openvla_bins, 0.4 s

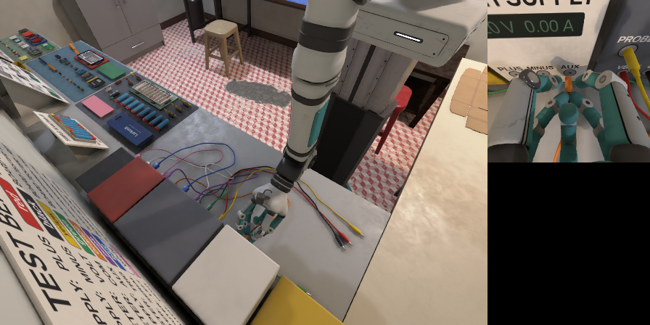R 19 193 627, -51 85 13, -11 -22 97, 23, tips 0 -29 147, 27 -9 146, 5 6 146, 12 -17 93, -7 -2 146. Base. Camera 669, -3 -60 -80

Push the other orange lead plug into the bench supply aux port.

130 126 130 128 128 128 12 128 128 128 128 128 128 128 128 128 128 128 128 128 128 128 128 128 128
